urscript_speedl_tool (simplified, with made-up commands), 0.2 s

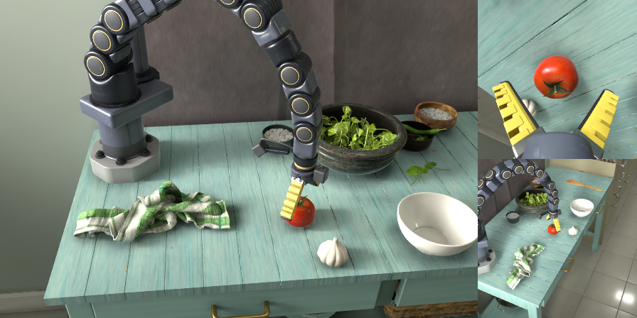R 125 613 709, 0 100 0, 53 0 85, 86. Camera 669, 0 58 81, 100 0 0

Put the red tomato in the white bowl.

speedl(in_tool([-0.001, -0.001, 0.097, 0.02, 0.04, 0.04]), a=5)
rq_move(27)
